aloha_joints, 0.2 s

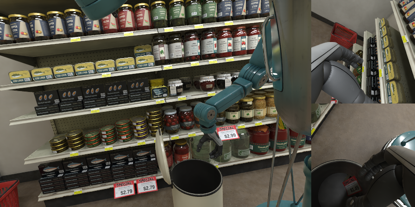R joints 37 9 -70 71 21 -86 -147, 399 -91 464, 49 8 -87, -73 -51 -46, 49, tips 15 15 124, 21 79 126, 4 79 126. L joints 93 23 -46 121 35 -110 154, 594 78 1112, 68 -66 -32, -52 -74 42, 96, tips 15 12 123, 21 -106 124, 4 -106 125. Torso joints 168. Camera 158 509 872, 63 -74 -23, -78 -62 -12
[1.625, 0.403, -0.795, 2.103, 0.610, -1.922, 2.694, 1.00, 0.015, 0.012, 0.123, 0.021, -0.106, 0.124, 0.004, -0.106, 0.125, 0.650, 0.154, -1.226, 1.242, 0.360, -1.497, -2.566, 0.51, 0.015, 0.015, 0.124, 0.021, 0.079, 0.126, 0.004, 0.079, 0.126, 0.168]

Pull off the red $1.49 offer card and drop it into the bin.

[1.625, 0.403, -0.795, 2.103, 0.610, -1.923, 2.694, 1.00, 0.015, 0.012, 0.123, 0.021, -0.106, 0.124, 0.004, -0.106, 0.125, 0.657, 0.215, -1.212, 1.433, 0.381, -1.634, -2.536, 0.52, 0.015, 0.015, 0.124, 0.021, 0.080, 0.126, 0.004, 0.079, 0.126, 0.168]
